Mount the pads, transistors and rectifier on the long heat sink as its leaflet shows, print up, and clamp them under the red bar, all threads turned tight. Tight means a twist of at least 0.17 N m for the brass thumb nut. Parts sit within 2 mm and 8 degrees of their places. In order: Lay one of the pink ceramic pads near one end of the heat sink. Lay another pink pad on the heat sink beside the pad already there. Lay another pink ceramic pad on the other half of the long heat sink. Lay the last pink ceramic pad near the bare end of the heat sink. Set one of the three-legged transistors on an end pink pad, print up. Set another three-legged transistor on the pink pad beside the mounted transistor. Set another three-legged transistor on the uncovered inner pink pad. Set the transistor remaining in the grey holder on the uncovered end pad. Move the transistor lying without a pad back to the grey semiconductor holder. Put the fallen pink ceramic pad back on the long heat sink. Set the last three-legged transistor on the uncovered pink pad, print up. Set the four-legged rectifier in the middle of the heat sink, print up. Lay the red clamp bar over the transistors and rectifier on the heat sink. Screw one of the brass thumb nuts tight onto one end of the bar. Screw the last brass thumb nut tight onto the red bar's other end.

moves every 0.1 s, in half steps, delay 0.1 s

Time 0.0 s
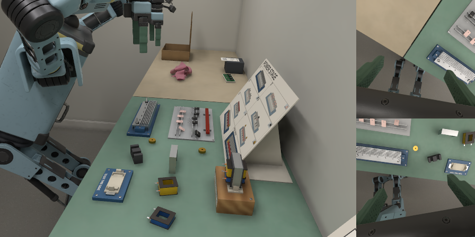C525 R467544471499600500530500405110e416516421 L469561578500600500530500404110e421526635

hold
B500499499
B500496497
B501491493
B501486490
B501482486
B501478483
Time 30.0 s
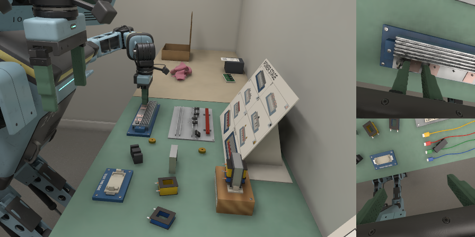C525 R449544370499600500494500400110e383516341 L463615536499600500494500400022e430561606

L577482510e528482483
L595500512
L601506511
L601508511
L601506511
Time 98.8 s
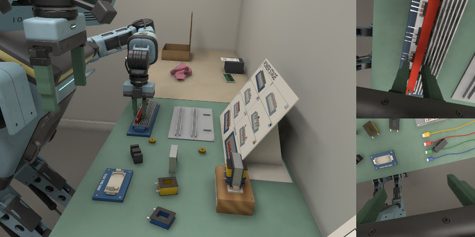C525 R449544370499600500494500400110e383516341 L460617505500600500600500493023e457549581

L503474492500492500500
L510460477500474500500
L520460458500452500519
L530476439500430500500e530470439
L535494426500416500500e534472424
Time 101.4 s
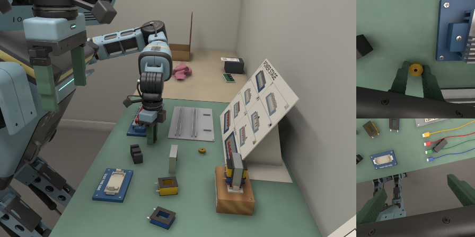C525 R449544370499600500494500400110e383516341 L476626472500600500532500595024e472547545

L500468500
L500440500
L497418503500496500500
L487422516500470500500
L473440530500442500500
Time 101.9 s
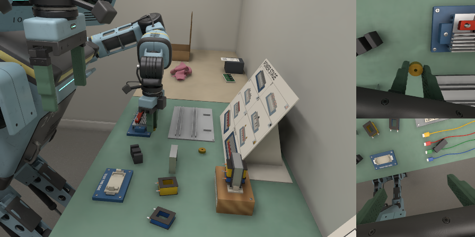C525 R449544370499600500494500400110e383516341 L476612473501600500528500596024e469540547

L465466542500420500500e471458541
L462490550500408500500e469462542
L459500553498404501500e468470545
L460502550498404501500e471480546
L462506545501410502500e483502543
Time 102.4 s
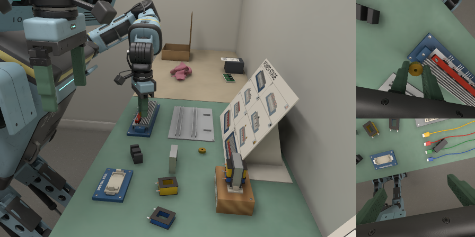C525 R449544370499600500494500400110e383516341 L466606485501600499451501587024e461530558

L468512539501424502500
L482522524500454500500
L493526509500482500500
L498520501
hold
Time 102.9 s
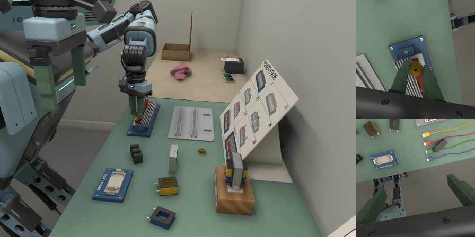C525 R449544370499600500494500400110e383516341 L460611492500600500417500556024e459530566

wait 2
L501500502
L500502504
hold
L501504502
L500506500
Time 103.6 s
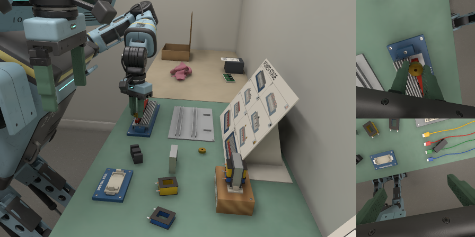C525 R449544370499600500494500400110e383516341 L460611493500600500417500556024e459531566

L500510500
L500510500
L500508500
L500504500
L500502500
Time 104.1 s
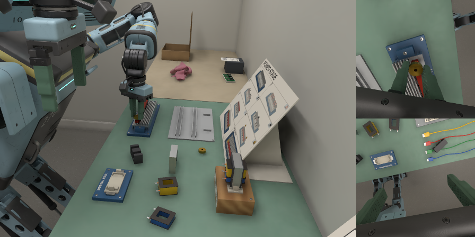C525 R449544370499600500494500400110e383516341 L460613493500600500417500556024e460532566

hold
hold
L500502500500524500500
L500502500502552499500
L500502500502584499500
L500502500500608500500e506518509
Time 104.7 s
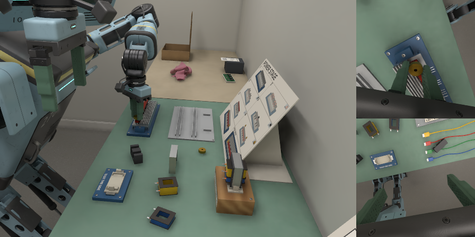C525 R449544370499600500494500400110e383516341 L460614493500600500434500576024e460533566

L500502500500616500500
L500502500500618500500
L500504500501618502500e506520504
L500504500503618501500
L500504500502618499500
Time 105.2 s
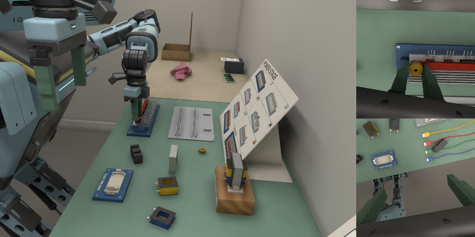C525 R449544370499600500494500400110e383516341 L460614493500600500537500593024e462539568

L500502500500618500500e504516505
L500502500501618502500
L500502500501620502500
L500504500500618500500e504520505
L500504500500618500500
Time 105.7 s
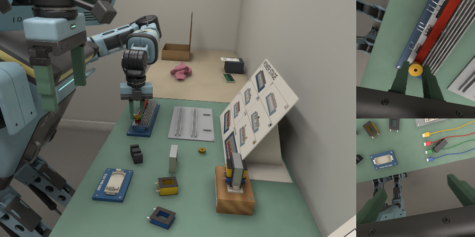C525 R449544370499600500494500400110e383516341 L460614493500600500600500508024e463544568

L500502500500618500500e503514501
L500502500501618502500
L500504500503620501500e504512500
L500504500502620499500
L500502500500618500500
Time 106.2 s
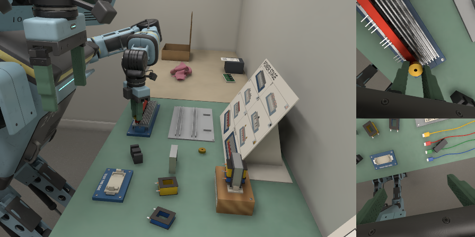C525 R449544370499600500494500400110e383516341 L460614493500600500551500414024e464548569

L500504500501618502500e503514501
L500504500503618501500
L500504500502618499500e503514503
L501502502500618500500
L500502500501614502500e502510499
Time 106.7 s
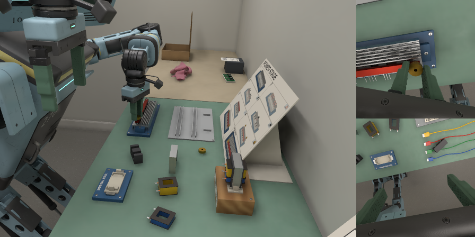C525 R449544370499600500494500400110e383516341 L460614493501600500446500416024e465551570

L500502500503594501500
L500502500500568500500
L500502500500536500500
L500502500500512500500
hold
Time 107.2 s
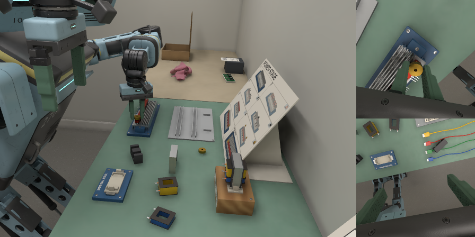C525 R449544370499600500494500400110e383516341 L460614493500600500406500465024e465554570

hold
L500502500500474500507
L500502500500446500500e499492498
L500502500500416500500
L502500499500394500500e498486501
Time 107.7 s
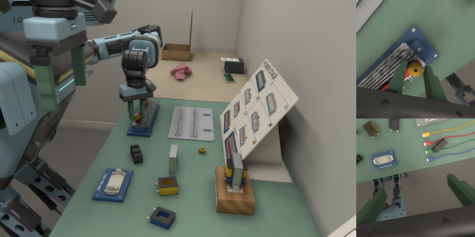C525 R449544370499600500494500400110e383516341 L460614493500600500419500442031e465553570

L500500500499384498500
L500498500499382498500e497486499
L500498500498382501500
L500498500498382501500e496482500
L500500500500382500500
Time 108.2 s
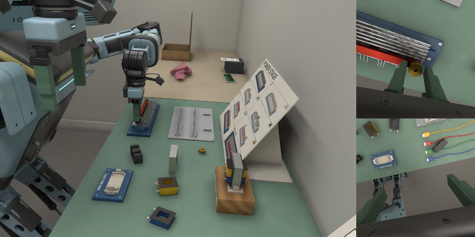C525 R449544370499600500494500400110e383516341 L460614493500600500514500401031e465550569

L500500500499382498500
L500500500499382498500e496484501
L500500500497382499500
L500498500498382501500e495484498
L500500500498384501500
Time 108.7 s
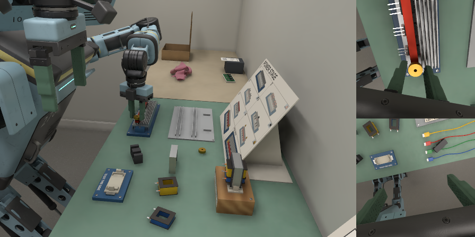C525 R449544370499600500494500400110e383516341 L460614493500600500595500468031e464546569

L500500500500384500500e496480495
L500500500500382500500
L500498500499382498500
L500500500499382498500e496482495
L500500500500382500500
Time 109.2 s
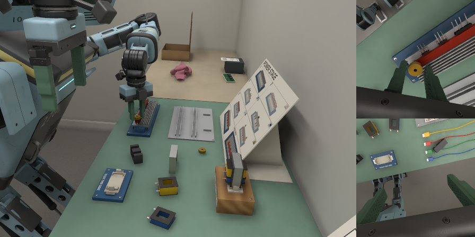C525 R449544370499600500494500400110e383516341 L460614493500600500571500570031e463542568

L500498500498382501500e492478497
L500500500498384501500
L500500500499384498500
L499500498500382500500e494478491
L499498498500386500500
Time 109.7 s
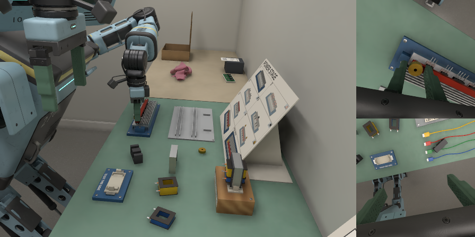C525 R449544370499600500494500400110e383516341 L460614493500600500469500595031e461537567

L500498500500406500500
L500500500500436500489
L501500502500486500500
L500500500500536500500
L500500500500576500500e503510503
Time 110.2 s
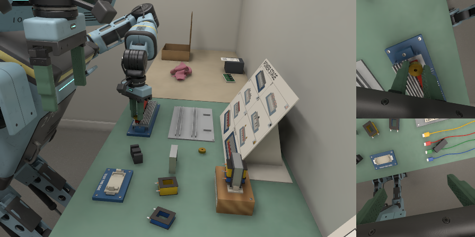C525 R449544370499600500494500400110e383516341 L460614493500600500426500567024e460533566

L500500500500600500500
L500500500500608500500
L500500500500610500500e504516505
L500500500500610500500
L500500500502610499500
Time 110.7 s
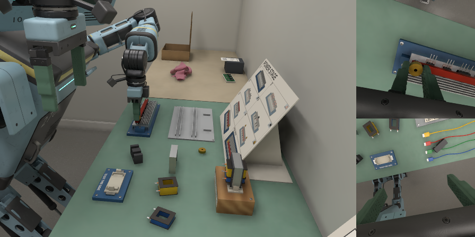C525 R449544370499600500494500400110e383516341 L460614493500600500510500599024e461537567

L500500500502608499500
L500500500503610501500e505514502
L500500500503610501500
L500500500500610500500e501510504
L500500500500610500500
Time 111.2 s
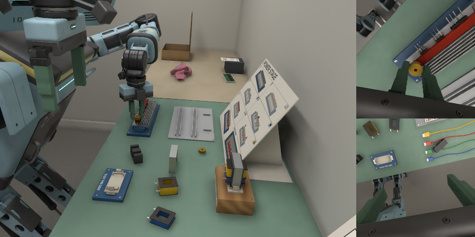C525 R449544370499600500494500400110e383516341 L460614493500600500591500542024e463542568

L500500500502610499500
L500500500503610501500e506518504
L500500500501610502500e503514503
L500500500500610500500
L500500500500610500500e503514501
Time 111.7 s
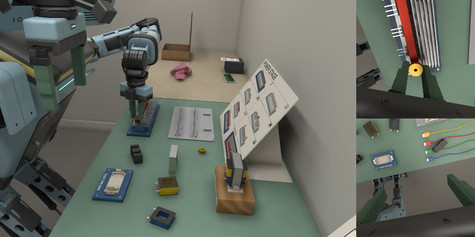C525 R449544370499600500494500400110e383516341 L460614493500600500583500444024e464546569

L500500500500610500500
L500500500502610499500e503510501
L500500500502610499500
L500500500503610501500e503506501
L500500500503610501500
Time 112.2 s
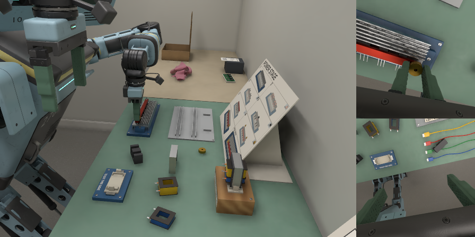C525 R449544370499600500494500400110e383516341 L460614493501600500494500400024e465550570

L500502500503610501500
L500502500503610501500e503510503
L501502502500606500500
L501502502500586500500
L501502502502562499500
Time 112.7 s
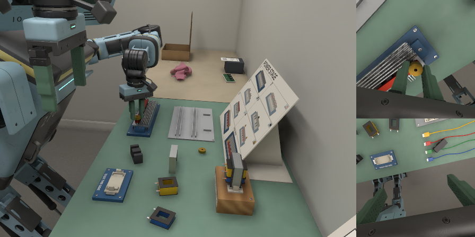C525 R449544370499600500494500400110e383516341 L460614493500600499413500451024e465553570

L500502500502534499500
hold
L501500502500502500500
hold
hold
L500500500500476500510e499492498
